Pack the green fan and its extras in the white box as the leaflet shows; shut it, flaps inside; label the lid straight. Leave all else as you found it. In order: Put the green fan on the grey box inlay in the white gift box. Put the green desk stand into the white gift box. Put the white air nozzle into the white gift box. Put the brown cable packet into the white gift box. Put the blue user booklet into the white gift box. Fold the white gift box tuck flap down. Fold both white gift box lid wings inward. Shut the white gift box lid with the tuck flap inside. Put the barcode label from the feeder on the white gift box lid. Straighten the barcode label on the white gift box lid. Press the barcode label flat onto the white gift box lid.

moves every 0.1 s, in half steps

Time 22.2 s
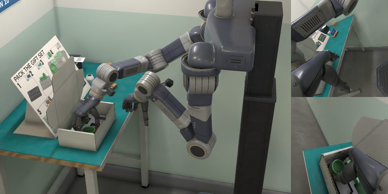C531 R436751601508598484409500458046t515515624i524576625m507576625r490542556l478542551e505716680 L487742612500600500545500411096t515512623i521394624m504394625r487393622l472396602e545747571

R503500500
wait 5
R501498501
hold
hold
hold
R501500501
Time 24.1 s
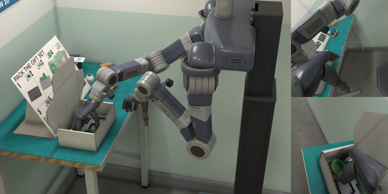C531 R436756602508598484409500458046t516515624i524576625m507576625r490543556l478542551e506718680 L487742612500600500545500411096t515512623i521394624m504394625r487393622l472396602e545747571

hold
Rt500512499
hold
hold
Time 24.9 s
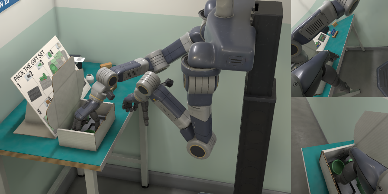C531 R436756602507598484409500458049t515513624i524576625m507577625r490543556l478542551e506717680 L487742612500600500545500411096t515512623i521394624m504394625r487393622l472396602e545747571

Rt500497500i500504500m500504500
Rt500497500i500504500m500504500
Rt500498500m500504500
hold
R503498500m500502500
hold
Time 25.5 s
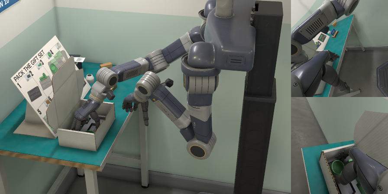C531 R436756601508598484409500458056t515510624i524581625m507582625r490543556l478542551e506717681 L487742612500600500545500411096t515512623i521394624m504394625r487393622l472396602e545747571

R501494501t500501500i500501500m500501500r500499502l500499501
R501488501r500497503l500499503
R503478500r500499503l500498503
R503466500m500499500r500499506l501498506
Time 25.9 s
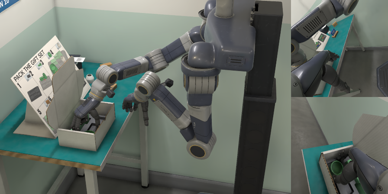C531 R436753602508598484409500458056t515511624i524582625m507583625r490541559l478541553e506717681 L487742612500600500545500411096t515512623i521394624m504394625r487393622l472396602e545747571

R501454499l501499504
R501446499r500500504
R501450499r500500502l500500502
R501472501r500500502
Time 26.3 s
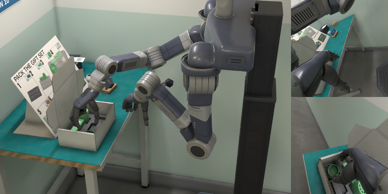C531 R436742602507598484409500458056t515511624i524582625m507582625r490541564l478540558e503713681 L487742612500600500545500411096t515512623i521394624m504394625r487393622l472396602e545747571

R503492500
R503498500l501500501
hold
R503490503500502500500t500497500i500504500m500503500
R507470513499504501500r500499501
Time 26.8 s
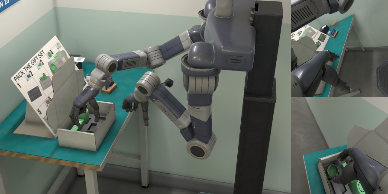C531 R436740602507598483409500458059t515510624i524584625m507583625r490541565l479539559e503712681 L487742611500600500545500411096t515512623i521394624m504394625r487393622l472396602e545747571

R512454535499508504500e504492533
R525450571497516506500e522502557
R535454598496522507500e542516568
R537460612496522507500
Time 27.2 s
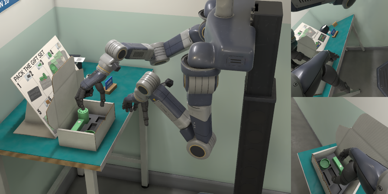C531 R441730619500598480405494471062t515508624i524585625m507585625r490540566l479539559e508713692 L487742612500600500545500411096t515512623i521394624m504394625r487393622l472396602e545747571

R536470616496520507500
R530482619496516510500
R527492619496512510500e586534556
R525502622494510508500e593534546
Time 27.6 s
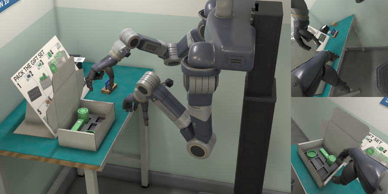C531 R447727645490597477403486482062t515508624i524585625m507585625r490540566l479539559e525721706 L487742612500600500545500411096t515512623i521394624m504394625r487393622l472396602e545747571

R522512622494506508500e597536530
R516516622494504511500e593534518
R509520620496502510500
R503522620496500507500
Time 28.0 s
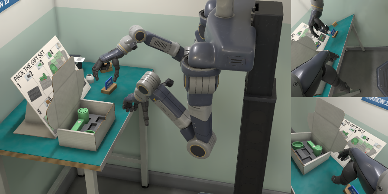C531 R450731672482595473404478486062t515508624i524585625m507585625r490540566l479539559e545729710 L487742612500600500545500411096t515512623i521394624m504394625r487393622l472396602e545747572

R494522619496500507500
R482520619497500506500
R470518614500498503500e497476525
R457514610e474460534
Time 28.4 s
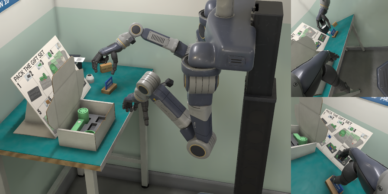C531 R444735698479593470404474485062t515508624i524585625m507585625r490540566l479539559e550727713 L487742612500600500545500411096t515512623i521394624m504394625r487393622l472396602e545747572

R444512603507500499500e455450534
R430512594511500494500e433440529
R426520582518500487500e418432522
R429540565530500479500e412430508
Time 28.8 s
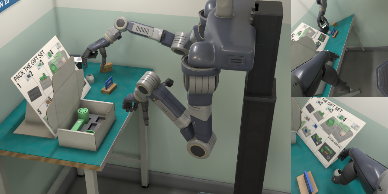C531 R429740719487597480403483483062t515508624i524585625m507585625r490540566l479539559e537714720 L487742612500600500545500411096t515512623i521394624m504394625r487393622l472396602e545747571

R442554546536498476500
R469556522531498480500
R489546506524498487500
R499524499
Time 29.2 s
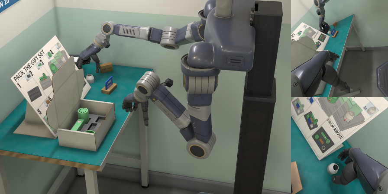C531 R423751725500600499402499479062t515508624i524585625m507585625r490540566l479539559e524706718 L487742612500600500545500411096t515512623i521394624m504394625r487393622l472396602e545747571

R500506497504500499500
hold
R501498496
hold
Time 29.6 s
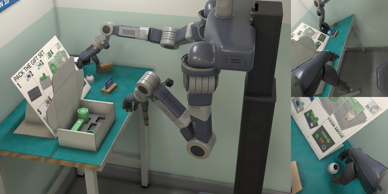C531 R423751725500600500402500479062t515508624i524585625m507585625r490540566l479539559e523706717 L487742612500600500545500411096t515512623i521394624m504394625r487393622l472396602e545747571

hold
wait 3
R501498496
hold
hold
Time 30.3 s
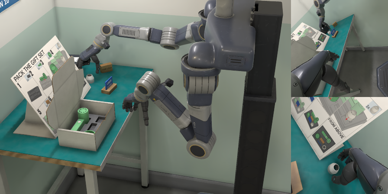C531 R423751725500600500402500479062t515508624i524585625m507585625r490540566l479539559e523706717 L487742612500600500545500411096t515512623i521394624m504394625r487393622l472396602e545747572

R501518499t500503500i500497500m500497500
R501538499t500512500i500489500m500489500
R501536499t500513500i500488500m500488500
R501524499t500511500i500488500m500488500
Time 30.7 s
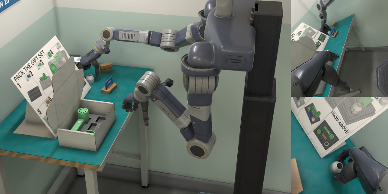C531 R423758725500600500402500479040t515519624i524575625m507574625r490540566l479539559e523708716 L487742612500600500545500411096t515512623i521394624m504394625r487393622l472396602e545747572

R501512499t500508500i500495500m500495500
Rt500497500m499500500
R503502497t500502499m500499499r500500499
Rt500507498i499496499m500496498r500500497l500500498
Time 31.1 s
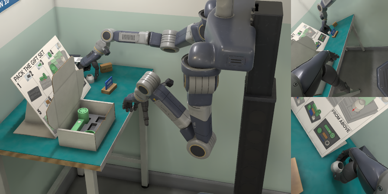C531 R423759725500600500402500479038t515519624i524572626m506572625r490540566l479539559e523709715 L487742612500600500545500411096t515512623i521394624m504394625r487393622l472396602e545747571

Rm500496499
Rt500508499i499495499m500495499r500500497l501500497
Rr500500497
Rr500500497l501501498
R501494499t501508499r500500497l500500498 L500498497
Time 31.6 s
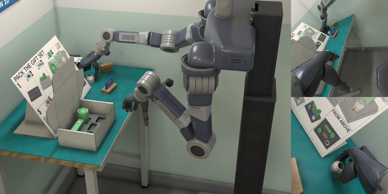C531 R423760725500600500402500479036t515520624i524571625m506571625r490540562l479540556e523709715 L487742612500600500545500411096t515512623i521394624m504394625r487393622l472396602e545747572

R503470497496502504500r500500497l500500498 L486488491503490503500
R506440494491504511500e523498517 L468474481504478507500
R514412486483506523500r500501497l500501498e545510523 L446462471506466509500
R523398469474508531500e559528517 L430454466507454510500
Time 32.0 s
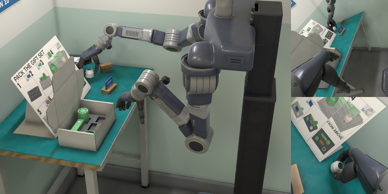C531 R424748723491599493402489482036t515520624i524571625m507571625r490540559l479540553e529710718 L480737608496600503558505419096t515512623i521394624m504394625r487393622l472396602e543745581

R534410444471508534500 L420450467510448507500
R544432420476506532500r500501499l500501499 L414446470510446504500
R550462400480504525500 L411442470507444504500e439450586
R553486389484502518500 L415442471507444507500e446450568
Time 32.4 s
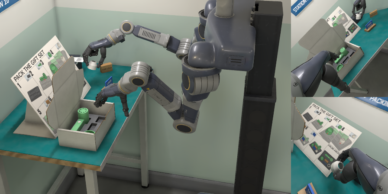C531 R432733707467592477407465491036t515520624i524571625m507571625r490541557l478541552e544723715 L461725602490599507586512450096t515512623i521394624m504394625r487393622l472396602e531736600

R555504384490500513500r500501499l500500499 L429452474503452509500e460462545
R553510386493498507500 L446462480500464508500
R550512386494496500500 L472478488500480506500
R547514386497494494500r499502499 L492494494
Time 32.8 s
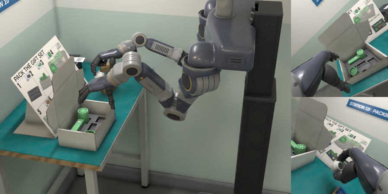C531 R443734682462588471409459493036t515520624i524571625m507571625r490542556l478541551e555736702 L448717598484599505595517475096t515512623i521394624m504394625r487393622l472396602e524730607

R543508384500490486500e499514476
R538498381502486476500e466490508 L501500499
R522490380510478465500e411456540
R505490380520468461500e364426547
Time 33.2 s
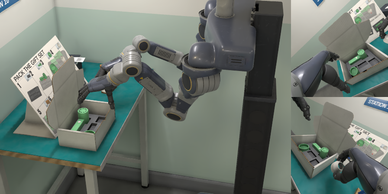C531 R451735656481594471405475482036t515520624i524571625m507571625r490543555l478541551e547735702 L448717598483598505595517475096t515512623i521394624m504394625r487393622l472396602e524730607

R484504381530460471500e356420522
R470526389533452485500e376430488
R475554418530452496500
R485570450524458504500
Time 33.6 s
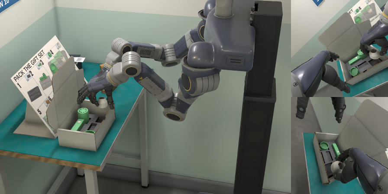C531 R447741634502600492414498448036t515520624i524571625m507571625r490543555l478541551e521720702 L448717598483599505595517475096t515512623i521394624m504394625r487393622l472396602e524730607

R493560476514470506500
R499538493507484504500
R501522499503494503500
R501514499501498501500
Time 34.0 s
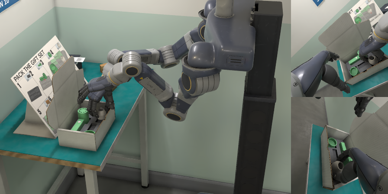C531 R446751631500600500423500436036t515520624i524571625m507571625r490543555l478541551e520721700 L448717598483598505595517475096t515512623i521394624m504394625r487393622l472396602e524730607

R501508499
R501504499
hold
R503500500
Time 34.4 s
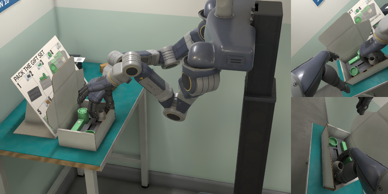C531 R446752631500600500423500436036t515520624i524571625m507571625r490543555l478541551e520722700 L448717598483598505595517475096t515512623i521394624m504394625r487393622l472396602e524730607

hold
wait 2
R501500499
R503504500
R503508500
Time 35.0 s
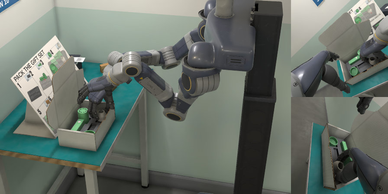C531 R446753632500600500423500436036t515520624i524571625m507571625r490543555l478541551e520722700 L448717598483598505595517475096t515512623i521394624m504394625r487393622l472396602e524730607

R501508499
R501506499
R501508499
R501508501t500508499i500497500m499497500
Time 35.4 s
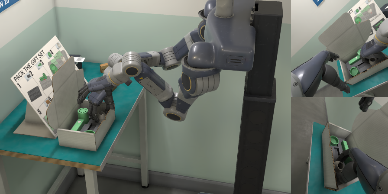C531 R446755631500600500423500436036t515520624i524571625m506571625r490543555l478541551e521723699 L448717598483598505595517475096t515512623i521394624m504394625r487393622l472396602e524730607

R503508500
R501504499
hold
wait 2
R501500499t500504499i500498499m500498499
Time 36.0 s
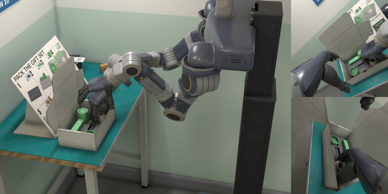C531 R446756632500600500423500436036t515521624i524572626m506571626r490543555l478541551e522723699 L448717598483598505595517475096t515512623i521394624m504394625r487393622l472396602e524730607

Rt500500499i500499500m500499500
Rt500498500i500502500m500502500
Rt500498500i500503500m500503500
Rt500497500i500505500m500505500
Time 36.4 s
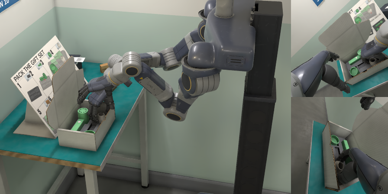C531 R446756631500600500423500436039t515519624i524573626m506572626r490543555l478541551e522723699 L448717598483598505595517475096t515512623i521394624m504394625r487393622l472396602e524730607

Rm500505500r500499501l500500501
Rm500503500r500498504l501499504
hold
Rr500499503l501499502
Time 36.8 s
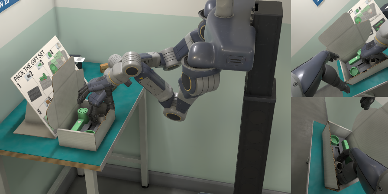C531 R446756631500600500423500436046t515516624i524577626m506577626r490542559l478541554e522723699 L448717598483598505595517475096t515512623i521394624m504394625r487393622l472396602e524730607

R503498500l500499501
R503494500
R501488499r500500502l500500502
R501476499t500500501
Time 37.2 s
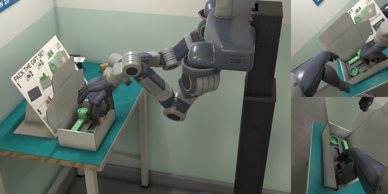C531 R446755631500600500423500436046t515516624i524577626m506577626r490541561l478540556e521723699 L448717598483598505595517475096t515512623i521394624m504394625r487393622l472396602e524730607

R501462499r500500502l501500502e486482508
R501452499r500500502e482476510
R501444499m501500500r500500502l500500502e480474508
R501454499r500500502l500500502e483480506
